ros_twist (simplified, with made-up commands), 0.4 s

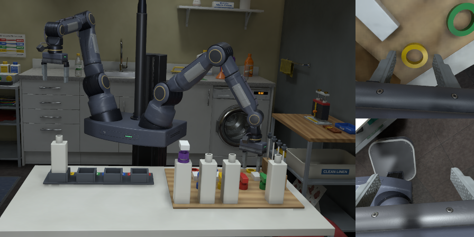R 307 -258 357, 0 0 -100, 0 -100 0, 110. L 97 638 31, 0 1 -100, -26 -97 -1, 57. Base. Camera 1868 1034 635, -90 -38 -22, -40 91 5

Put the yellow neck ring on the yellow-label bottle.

right_twist: {linear: {x: 0.000, y: 0.000, z: 0.000}, angular: {x: 0.00, y: 0.00, z: 0.00}}
right_gripper: {position: 0.110}
left_twist: {linear: {x: 0.002, y: 0.001, z: -0.017}, angular: {x: 0.00, y: 0.00, z: 0.00}}
left_gripper: {position: 0.057}
cmd_vel: {linear: {x: 0.000, y: 0.000}, angular: {z: 0.000}}
